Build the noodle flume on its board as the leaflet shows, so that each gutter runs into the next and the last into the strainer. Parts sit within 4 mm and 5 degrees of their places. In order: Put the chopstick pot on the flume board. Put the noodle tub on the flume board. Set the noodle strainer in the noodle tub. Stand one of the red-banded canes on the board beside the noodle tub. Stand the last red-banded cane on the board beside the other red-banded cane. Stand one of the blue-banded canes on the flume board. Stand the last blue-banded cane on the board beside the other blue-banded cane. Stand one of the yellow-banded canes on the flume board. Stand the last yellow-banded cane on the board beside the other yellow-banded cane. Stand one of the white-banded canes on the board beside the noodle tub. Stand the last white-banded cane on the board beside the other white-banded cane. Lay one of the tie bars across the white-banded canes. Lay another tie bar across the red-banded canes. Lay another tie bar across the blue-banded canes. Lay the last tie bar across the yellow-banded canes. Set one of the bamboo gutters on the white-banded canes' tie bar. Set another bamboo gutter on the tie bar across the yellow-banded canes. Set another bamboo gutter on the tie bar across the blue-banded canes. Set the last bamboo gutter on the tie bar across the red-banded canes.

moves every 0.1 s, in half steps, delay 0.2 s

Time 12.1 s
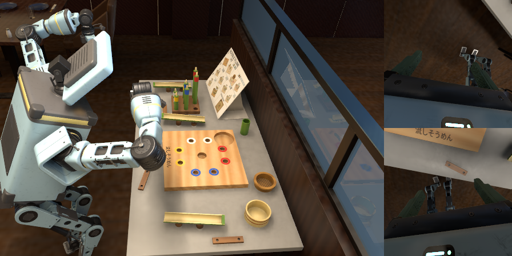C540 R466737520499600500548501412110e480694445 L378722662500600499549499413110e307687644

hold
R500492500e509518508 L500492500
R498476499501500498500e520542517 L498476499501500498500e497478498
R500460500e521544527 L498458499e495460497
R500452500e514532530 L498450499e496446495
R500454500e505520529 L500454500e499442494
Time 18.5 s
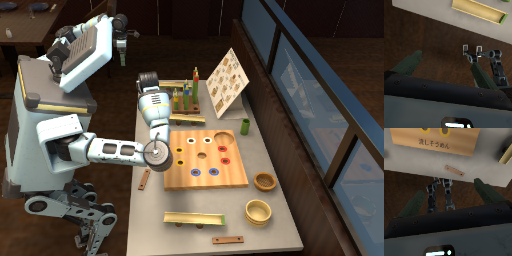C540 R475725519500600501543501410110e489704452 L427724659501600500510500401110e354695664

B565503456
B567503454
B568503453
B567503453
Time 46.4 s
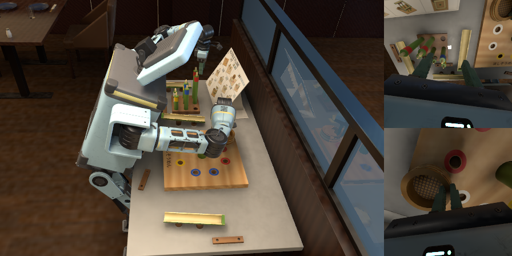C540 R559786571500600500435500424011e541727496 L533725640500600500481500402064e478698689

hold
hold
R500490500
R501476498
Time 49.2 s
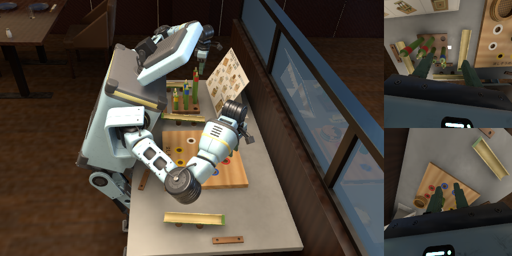C540 R558721474511599510436515425026e510701417 L533725640500600500481500402064e478698689

R500516429501500498500
R500524458
R502522482
R500512496500500500500
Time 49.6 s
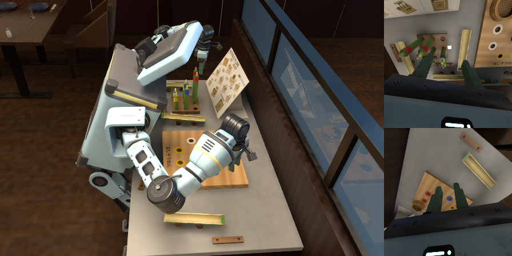C540 R558722456513598512436518425026e497703409 L533725640500600500481500402064e478698689

hold
hold
B498498501
B494493505
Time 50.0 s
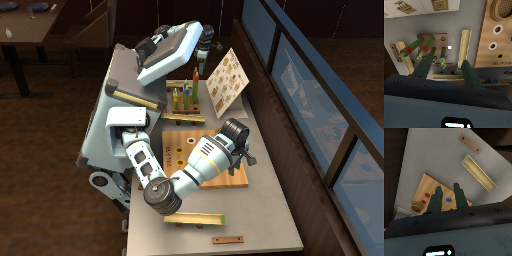C540 R558725455513598512436518425026e494704408 L533725640500600500481500402064e478698689

B489486511
B483478517
B478472521
B476468524
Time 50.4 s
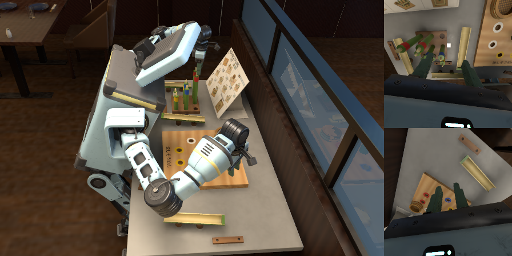C540 R557725454513598512438517424026e495704406 L528725639500600500483500401064e474698687

B475467525
B475467525
B477470523
B480474520
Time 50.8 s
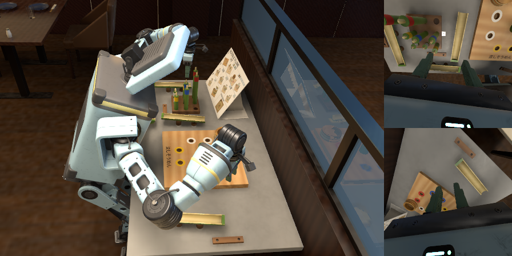C540 R554725447512598513444518419026e495704396 L512725629500600500490500400064e455698674

B484480515
B490488510
B496495504
hold
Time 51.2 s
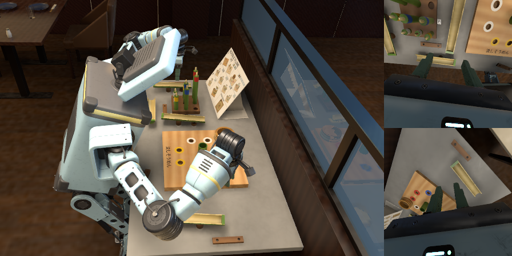C540 R552725442512598514448518416026e496704387 L500725621500600500496500400064e440698663

hold
hold
hold
hold
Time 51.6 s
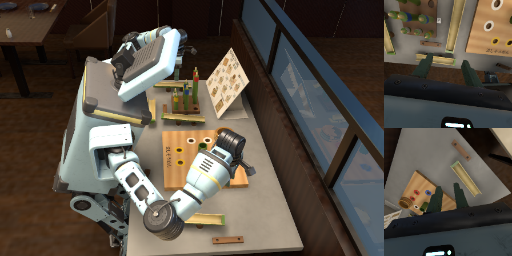C540 R552725443511598514448518416026e496704386 L499725622500600500496500400064e438698661

hold
hold
L507504516500504500500
L517508534500508500480
L530512558500512500500
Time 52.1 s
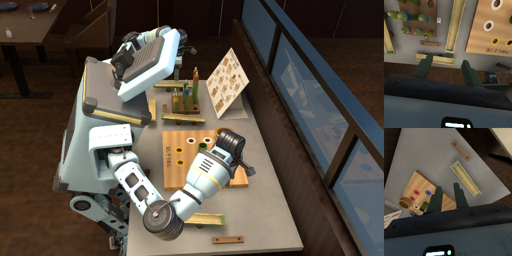C540 R552725443511598514448518416026e496704386 L499725622500600500496500400064e438698661

L540512579500516500500
L544510591500518500500
L548506596501520498500
L550502597501520498500
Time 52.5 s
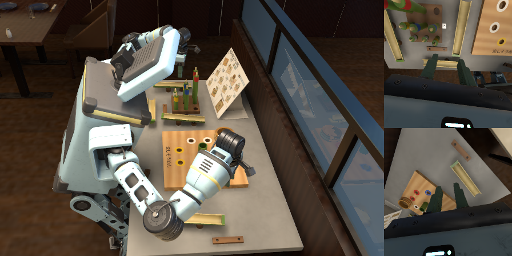C540 R552725442511598514448518416026e496704386 L505727633500600500487500401044e438700662

L550502597501520498500
L550510597501520498500e531492491
L548522596501520498500
L544530589501520498500
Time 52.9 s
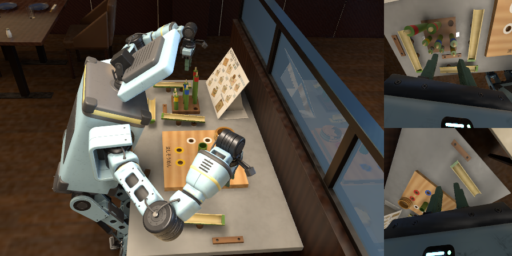C540 R552725442511598514448518416026e496704386 L516728653500600499473499404044e443700661

L539536577503518499500
L529532556503512499500
L519524533503508499500
L508514514
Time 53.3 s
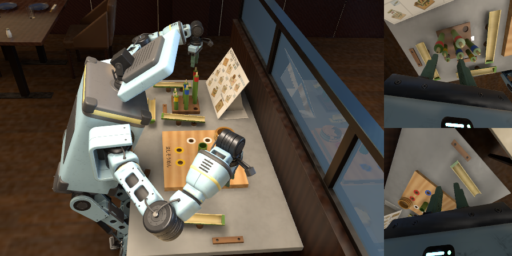C540 R552725442511598514448518416026e496704386 L525734672499600499459499409044e452700658

L502504504501502498500
hold
hold
L500514500
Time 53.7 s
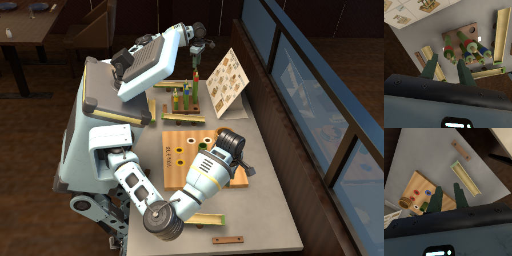C540 R552725442511598514448518416026e496704386 L528737676500600500456500410044e455701657

L499528502501498498500
L499540502
L500546500
L500550500
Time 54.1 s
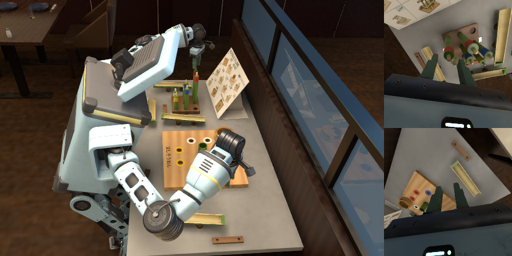C540 R552725442511598514448518416026e496704386 L528741677500600500456500410044e453703658

L500548500
L500540500
L500530500
L500516500
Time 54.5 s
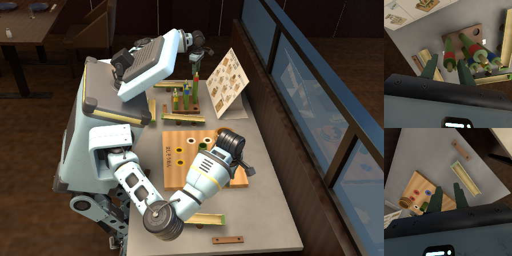C540 R552725442511598514448518416026e496704386 L528750677500600500456500410044e452706658

hold
hold
L500498500500500500460
L500498500500500500460
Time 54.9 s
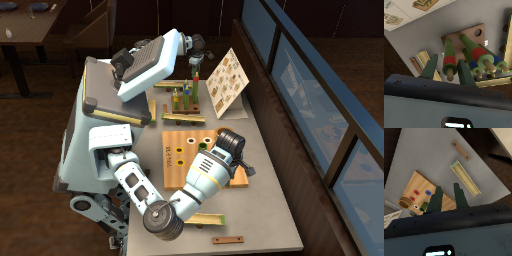C540 R552725442511598514448518416026e496704386 L528755677501600500456500410044e452707658

L500500500500500500466
hold
hold
hold
